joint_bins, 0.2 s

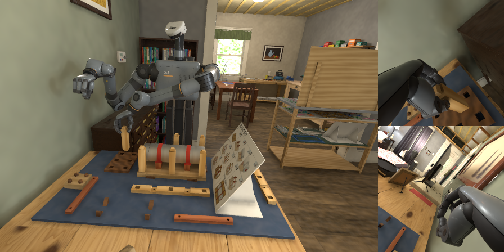R joints 4 40 18 134 40 -76 14, 539 -361 1125, 42 4 -91, 90 8 42, 0, tips 16 40 107, 24 51 108, 6 44 69, -13 41 61. L joints 88 13 -95 101 62 -35 31, 360 -265 913, 1 0 -100, -3 100 0, 26, tips 16 -26 123, 25 -68 125, 6 -69 125, -14 -62 121. Torso joints 682. Base. Camera 1332 159 1322, -94 -5 -34, -7 100 5

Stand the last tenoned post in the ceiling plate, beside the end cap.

128 128 128 128 128 128 128 0 128 128 128 128 128 128 128 128 128 128 128 128 120 149 125 163 101 120 149 29 128 128 128 128 128 128 128 128 128 128 128 128 127 128 128 128
